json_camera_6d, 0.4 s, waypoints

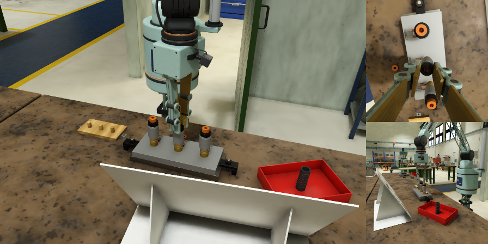R -12 1 897, -2 84 54, -55 44 -71, 27. Camera 624, 1 -84 -54
{"arm": {"position": [-0.012, 0.001, 0.897], "rotation": [0.832, 0.310, -0.459, -0.554, 0.442, -0.705], "gripper": 0.027}}

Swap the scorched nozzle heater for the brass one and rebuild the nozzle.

{"arm": {"position": [-0.013, 0.001, 0.897], "rotation": [0.525, 0.467, -0.712, -0.851, 0.274, -0.448], "gripper": 0.017}}
